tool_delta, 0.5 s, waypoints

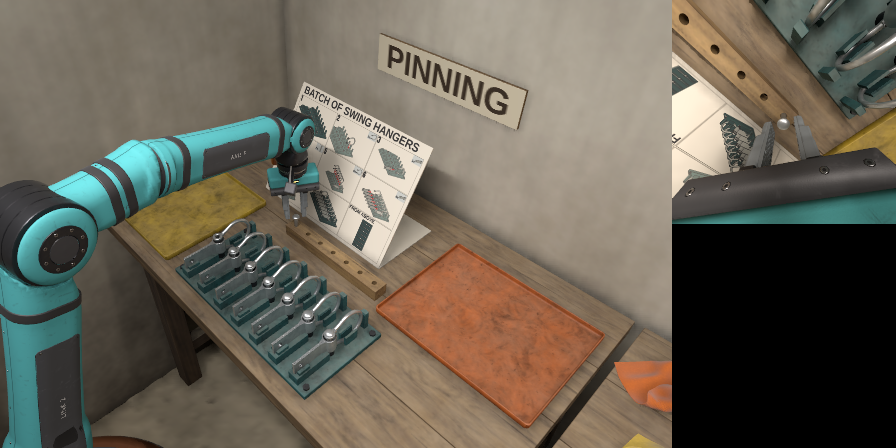R -95 826 982, 0 100 0, -97 0 -24, 28. Base. Camera 900, 0 66 75, 100 0 0

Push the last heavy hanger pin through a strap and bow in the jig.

R501500507500500500500 B500500500
